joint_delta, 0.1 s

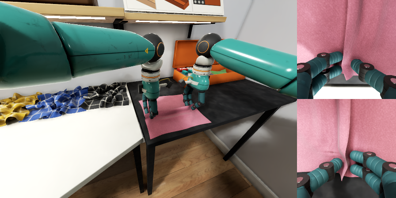R joints 40 37 -20 83 46 -103 20, 481 -299 17, -4 1 -100, 100 7 -4, 11, tips 0 -15 145, 12 13 146, -12 13 146. L joints 75 -4 -55 42 -125 86 -122, 478 -106 18, -3 0 -100, -100 -4 3, 12, tips 0 15 145, 12 -14 147, -12 -14 146. Torso joints 483. Base. Head -15 35. Camera 193 -23 296, 79 -21 -57, -26 -97 0

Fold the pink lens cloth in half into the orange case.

R503499499493500503497491t500504500i500495500m500496500 L504496501488502497494492t500497500i500504500m500504500 B500500500
